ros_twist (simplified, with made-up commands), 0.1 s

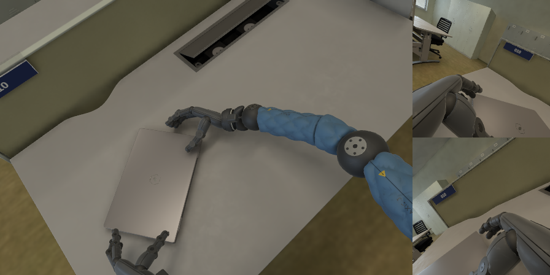R 790 -144 794, 11 93 -35, 99 -9 7, 82, tips 17 -2 123, 28 96 125, 6 96 124, -17 96 121. L 612 100 836, 67 -55 -49, -63 -78 1, 96, tips 17 13 122, 29 -106 124, 6 -107 125, -18 -107 121. Camera 358 -10 1549, 43 -21 -88, -63 -77 -12

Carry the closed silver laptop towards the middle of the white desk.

right_twist: {linear: {x: -0.007, y: 0.006, z: -0.011}, angular: {x: 0.00, y: 0.00, z: 0.00}}
right_gripper: {position: 0.082}
right_thumb: {thumb_x: 0.000, thumb_y: 0.000, thumb_z: 0.000}
right_index: {index_x: 0.000, index_y: 0.000, index_z: 0.000}
right_middle: {middle_x: 0.000, middle_y: 0.000, middle_z: 0.000}
right_ring: {ring_x: 0.000, ring_y: 0.000, ring_z: 0.000}
left_twist: {linear: {x: -0.014, y: -0.077, z: -0.067}, angular: {x: -0.03, y: -0.18, z: 0.18}}
left_gripper: {position: 0.096}
left_thumb: {thumb_x: 0.000, thumb_y: 0.000, thumb_z: 0.000}
left_index: {index_x: 0.000, index_y: 0.000, index_z: 0.000}
left_middle: {middle_x: 0.000, middle_y: 0.000, middle_z: 0.000}
left_ring: {ring_x: 0.000, ring_y: 0.000, ring_z: 0.000}
